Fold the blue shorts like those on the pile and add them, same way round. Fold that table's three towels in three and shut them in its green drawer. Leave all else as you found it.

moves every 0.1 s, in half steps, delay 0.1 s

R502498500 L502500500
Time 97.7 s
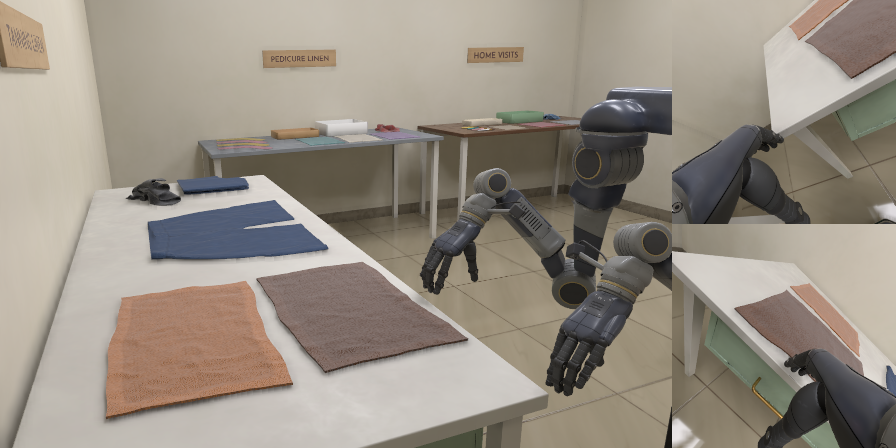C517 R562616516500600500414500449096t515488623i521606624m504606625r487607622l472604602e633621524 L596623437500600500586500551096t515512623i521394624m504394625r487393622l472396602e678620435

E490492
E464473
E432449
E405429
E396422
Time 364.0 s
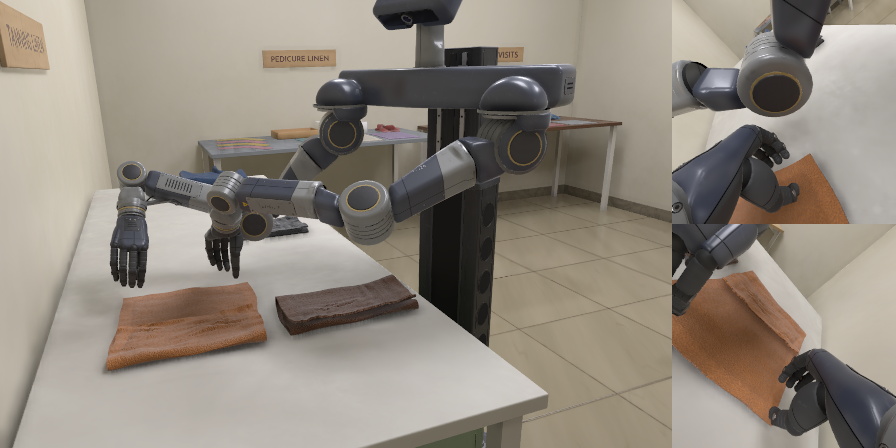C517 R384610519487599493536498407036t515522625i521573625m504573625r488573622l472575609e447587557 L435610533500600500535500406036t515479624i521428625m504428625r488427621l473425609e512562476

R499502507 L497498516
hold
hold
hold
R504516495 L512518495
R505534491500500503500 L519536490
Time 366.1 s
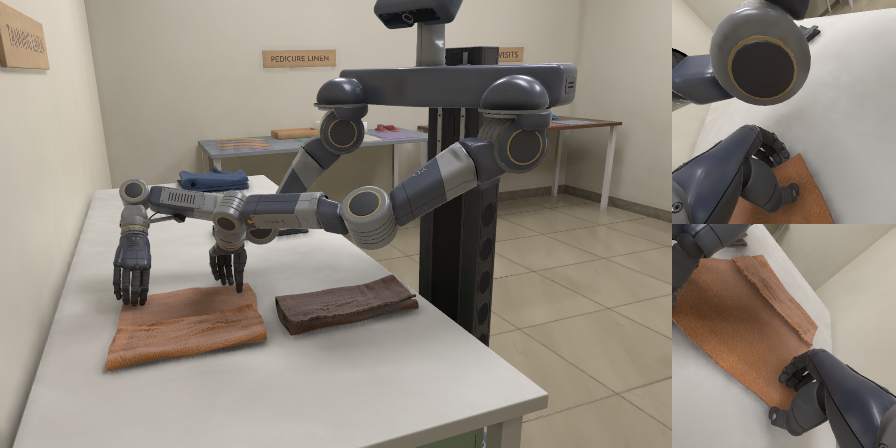C517 R384621519485599494535500406036t515522625i521572625m504573625r488573622l472575609e450590557 L437621534500600500535500406036t515479624i521428625m504428625r488427621l473425609e513566477

Rt500499500
R500506500 L504506498
L504504498500500500500
R502506501 L501506498
hold
hold
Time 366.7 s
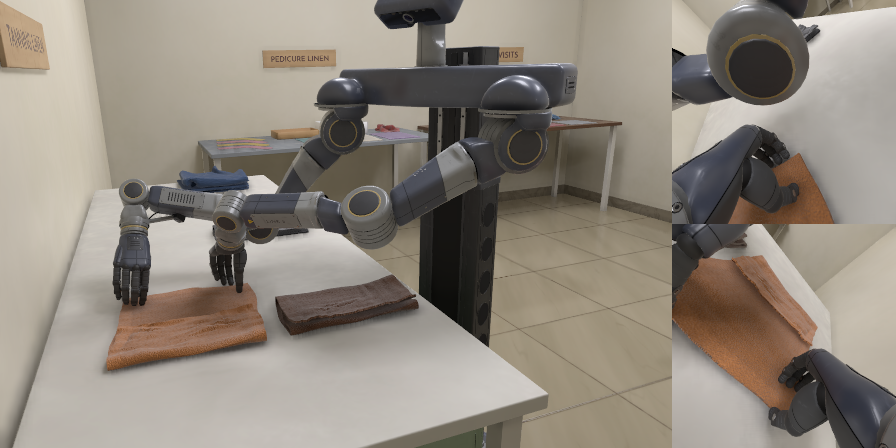C517 R384621519485599494535500407037t515521625i521572626m504573625r488573622l472575609e450590557 L437621534500600500535500406036t515479624i521428625m504428625r488427621l473425609e513566477

hold
R503504500t500506500i500494500m500496501r500495500l500495500 L504506498t500495500i500504500m500505500r500505500l500505500
R503504497 L504504495
R504506495m500495500r500495500l500495500 L505504494i500504500m500505500r500505500l500505500
R504506495t500505500i500494500m500494500r500495500l500495500 L505506494t500495500i500504500m500505500r500505500l500505500
R505504494t500505500i500494500m500494500r500495500l500495500 L505506494t500496500i500504500m500505500r500505500l500505500
R505506494t500505500i500494500m500495500r500495500l501495500 L505506494t500496500i500504500m500505500r500505500l500505500
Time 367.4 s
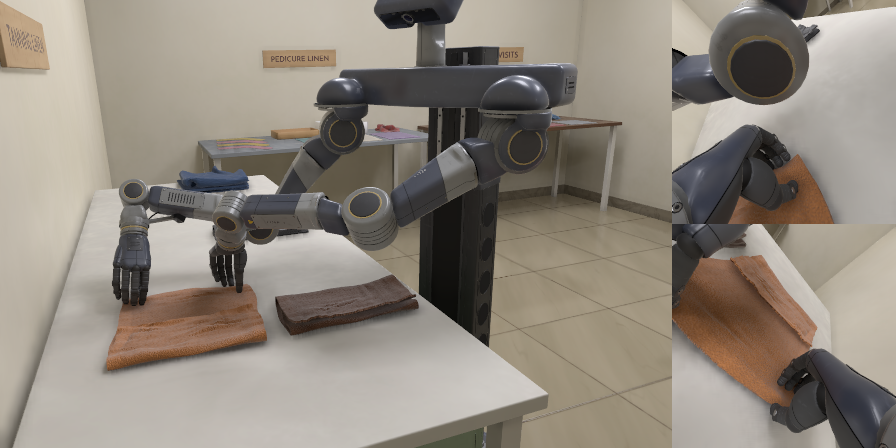C517 R384621517485599494535500407023t515528625i521566626m504566626r488566622l472568609e450590556 L437621533500600500535500406025t515474624i521433625m504435625r488434622l472432609e514567476

R504506495t500505500i500494500m500494500r500495500l501494500 L506506492t500496500i500504500m500505500r500505500l500505500
R504506495t500505500i500494500m500494500r500495500l500495500 L506506492t500496500i500504500m500505500r500505500l500505500
R504506495t500505500i500494500m500494500r500495500l500495500 L505506494t500497500i500504500m500505500r500505500l500505500
R505506497t500505500i500494500m500494500r500495500l500495500 L505508494t500497500i500504500m500505500r500505500l500505500
R505504497t500505500i500493500m500494500r500495500l500495500 L506508492t500497500i500504500m500505500r500505500l500505500
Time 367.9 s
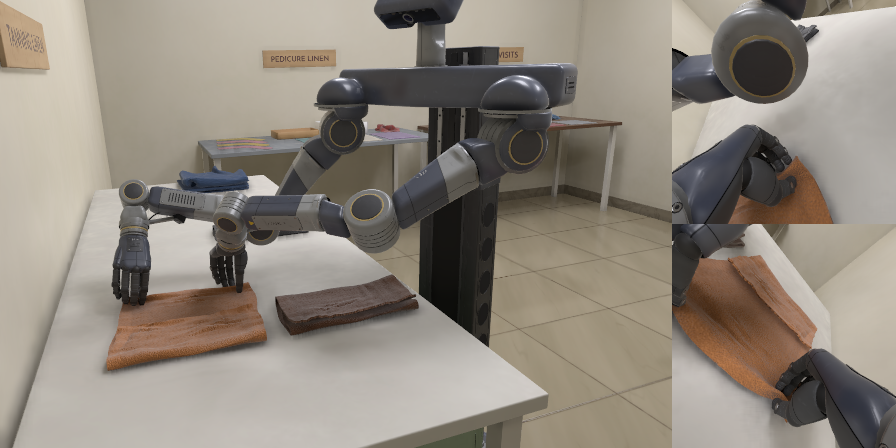C517 R385621516485599494536500407007t515535625i521557626m504557626r488558622l472560609e451590556 L438621531500600500535500406012t515468624i521439625m504442625r487442622l472440609e514567475

R504506495t500506499i500493499m500494499r500495500l500495500 L506508492t500497500i500504500m500505500r500505500l500505500
Rt500507499i501492498m500494499r500494500l500494500 L505508494t500497501i500505500m500506500r500505500l500505500
R504506498t500504499i500497499m500494499r500494500l500494500 Li500505500m500506499r500505500l500505500
Ri500497499m500494499r500494500l500495500 Lt500496500i500505500m500507499r500505500l501505500
R503506500t501521493i499489496m500495497 L504508495t500494500i500506500m500502499r500505500l501504500
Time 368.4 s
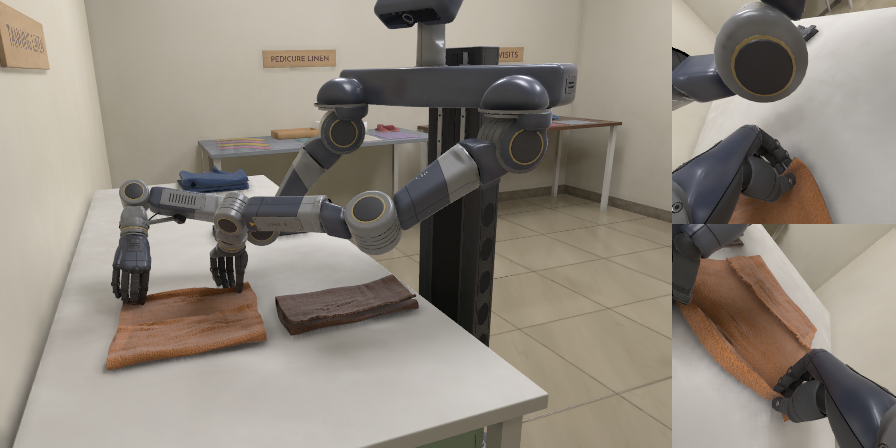C517 R385621515485599494535500406002t515535626i521553626m504551626r488550622l472551610e451590555 L438621530499600500535500406005t515465625i521444626m504447627r487449622l472448609e515568474

Rt504536484i498481492m501492495 Lt500498499i500507499
Rt506547473i497474487m501489492 Li500508498
Lt501481493i499512495m501509496
Lt504465485i498518492m501513494
L505508497t506454475i497524488m501517492
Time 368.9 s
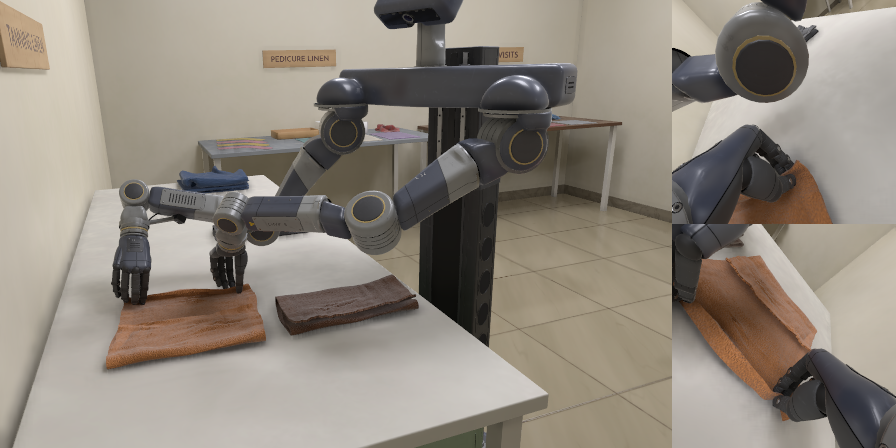C517 R385621515485599494535500406000t516538625i522552626m506551625r488547622l472549609e451590555 L438621530499600500535500406003t515465625i521449626m504447627r487452622l473451609e515568474

hold
Rm499487493 Li498525487
hold
hold
Rt506545474i496473487 Lm499516491
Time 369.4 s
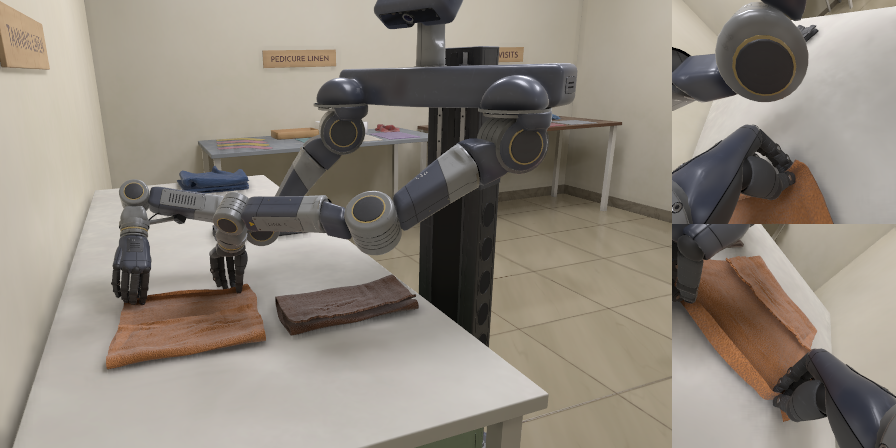C517 R385621515485599494535500406000t515538625i522553626m502550625r488547622l472549609e451590555 L438621530499600500535500406001t515463625i521448626m506448627r487452622l473451609e515568474

R503504500
R503496500i496473486 L504500498
R501486498t506546474i496473486m503488494 L505490497
R501472496 L505474494
R504458493m502487493 L505460491t507456475
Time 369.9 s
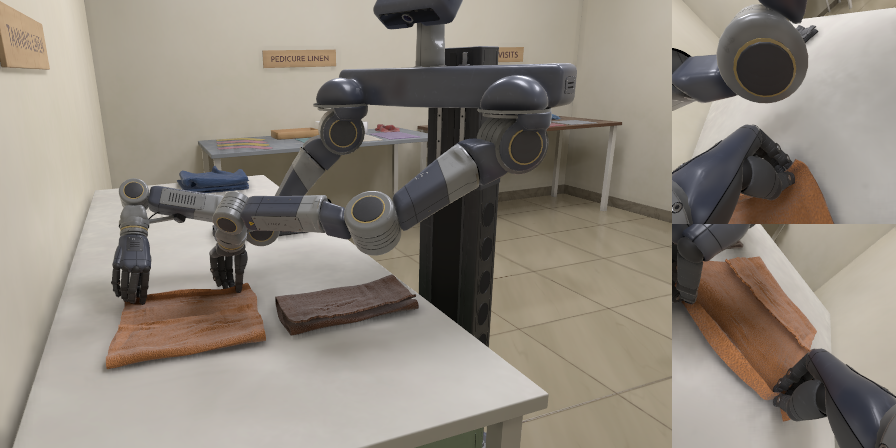C517 R385619515485599495535500406000t516540625i522553626m505551626r488547622l472549609e450590555 L438620529500600500535500406000t515463625i521448626m503448627r487452622l473451609e515567472

R506452490 L508456491500500500500
R506454487 L507458488
R506458484 L507458485
R507460480503500500500 L507460482503500500500
R509460474 L509464476504500501500
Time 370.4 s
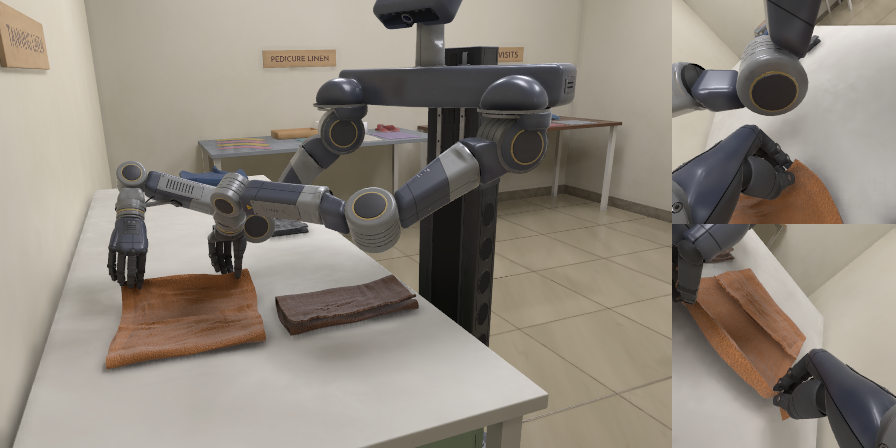C517 R386607511485599495535500406000t515540625i522553627m505551626r488547622l472549609e447586553 L439608526500600500535500406000t515463625i521448626m503448627r487452622l473451609e515564468

R512460471503500503500 L512464473504500501500
R513464469503500503500 L514468470504500501500
R514470468 L514472468504500501500
R514476465504500501500 L516476466506500502500e514500468
R514478462507500504500 L514478465510500503500
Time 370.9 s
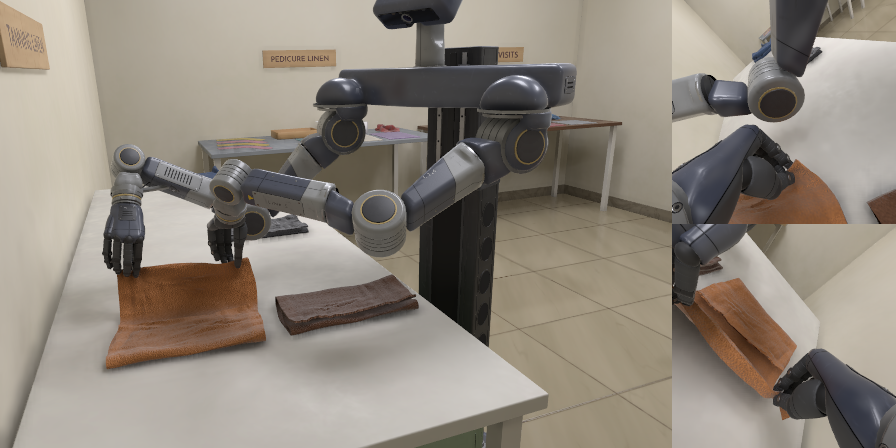C517 R389598503484599498535503406000t515540625i522553627m505551626r488547622l472549609e445584548 L441600518499600505535505407000t515463625i521448626m503448627r487452622l473451609e518565459

R515480460509500505500 L515480463512500505500
R516480459507500504500 L518482460512500505500
R518484457509500502500 L518486457512500505500
R516488456509500502500 L518488457512500505500
R516492456507500504500 L516494459513500503500
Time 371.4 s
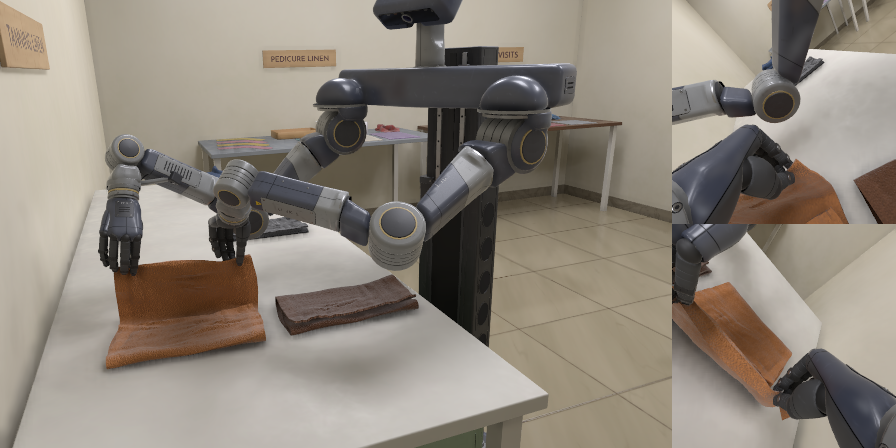C517 R392594492482598506535512407000t515540625i522553627m505551626r488547622l472549609e444580541 L445595507494599516535517408000t515463625i521447626m503448627r487452622l473451609e525569451

R518494457509500505500 L516498459513500503500
R518500457509500505500 L519502459512500505500
R518504457507500504500 L518504457512500505500
R516508456507500504500 L518508457512500505500
R516510456507500504500 L516510459512500505500
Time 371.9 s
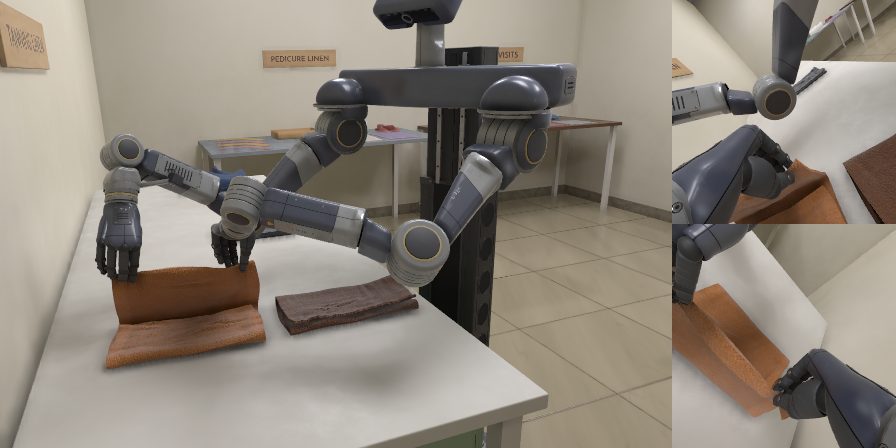C517 R396594480478597514534521408000t516540625i522553627m505551626r488547622l472549609e445578535 L448595496490596527534529410000t515463625i521447626m503447627r487452622l473451609e533575447

R518512457507500504500 L515510460512500505500e522512487
R516512459509500505500 L515514460512500505500
R515516463510500503500 L517516462513500503500
R515520463509500505500 L515520463513500503500
R514526465509500505500 L514526465513500506500
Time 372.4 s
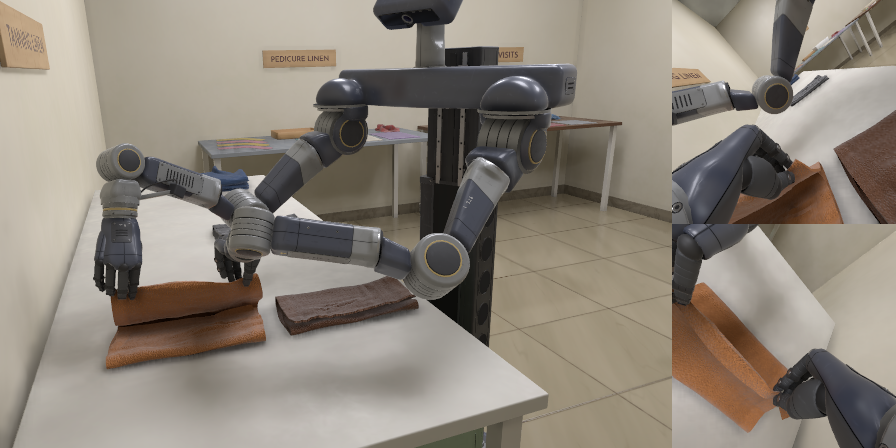C517 R400598469475594523533530411000t516540625i522553627m505551626r488547622l472549609e446576528 L452599486486591538532541415000t515462625i521447626m503447627r487452622l473451609e539580445

R513530466509500505500 L514530468513500506500
R510534472510500503500 L512532471515500504500
R509534476510500503500 L509534476515500504500
R507536480509500505500 L507538482513500506500
R506540484509498505500 L506538487513500506500
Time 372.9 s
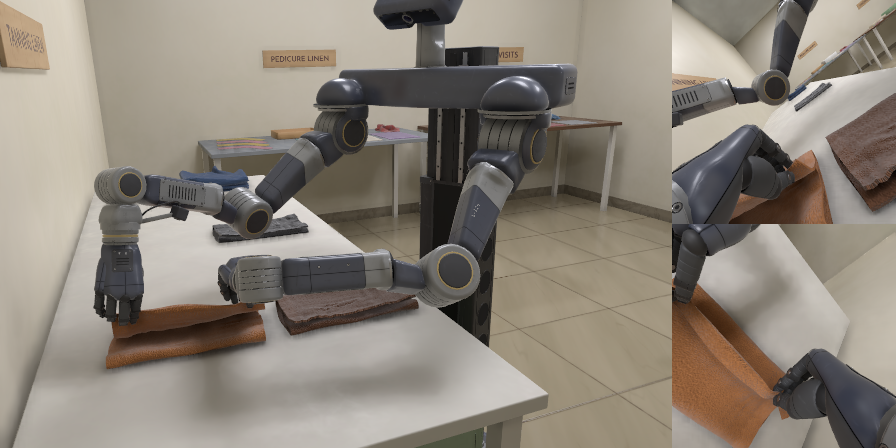C517 R402607461472591532532540414000t516540625i522553627m505551626r488547622l472549609e448574523 L454608478481584550530554421000t515462625i521447626m503447627r487452622l473451609e542584447

R505536491507498504500 L505534491512500505500
R504526495506500502500 L504526495510500503500
R504514498 L504514498
hold
R502500501
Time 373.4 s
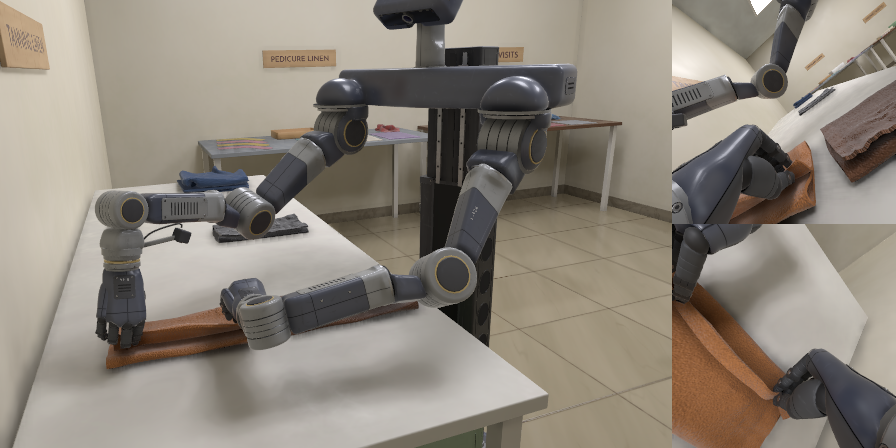C517 R402614459470588537532545417000t516540625i522553627m505551626r488547622l472549609e450574521 L454615476479579558528561426000t515462625i521447626m503447627r487452622l473451609e541585449

hold
R502498501
hold
Rt504535481i497479490m500492495r499505500l499504500 Lt505466483i498519491m502510494r500496500l498496501
Rt501510495i499500499m499507499r500511501l497513501 Lt502490495i500500497m501495497r499485501l498486501
Rt500487499i499515500m499515500r499521501l499522501 Lt500513500i499485499m501486499r499476501l499478501
